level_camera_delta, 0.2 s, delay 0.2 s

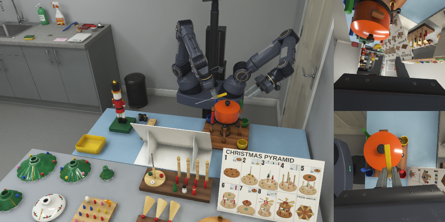R 219 846 1325, 39 92 -6, -15 -1 -99, 11. L 390 816 1274, -81 57 -14, 18 1 -98, 30. Base. Camera 1902, -4 58 82, 100 6 0

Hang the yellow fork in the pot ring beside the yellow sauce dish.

R518496502500512496489 L454485523500548518500 B500500500
